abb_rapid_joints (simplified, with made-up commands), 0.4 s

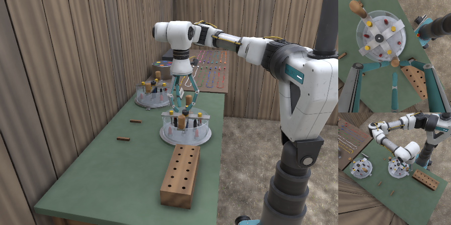R joints 103 52 -85 115 -79 99 142, 422 -161 189, 0 0 -100, -21 98 0, 36, tips 0 -25 198, 21 12 198, -21 12 198. Torso joints 307. Base. Camera 489 738 625, -2 -89 -45, -100 3 -2
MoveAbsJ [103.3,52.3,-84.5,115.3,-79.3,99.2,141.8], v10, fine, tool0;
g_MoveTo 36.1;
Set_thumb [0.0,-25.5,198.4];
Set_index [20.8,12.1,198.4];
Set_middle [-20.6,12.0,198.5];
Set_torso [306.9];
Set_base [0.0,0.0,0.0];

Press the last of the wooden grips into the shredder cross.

MoveAbsJ [99.9,53.0,-86.0,116.8,-83.0,96.2,141.9], v100, fine, tool0;
g_MoveTo 39.9;
Set_thumb [0.0,-26.5,199.2];
Set_index [23.1,12.8,199.5];
Set_middle [-22.8,13.5,199.0];
Set_base [0.1,0.0,0.0];
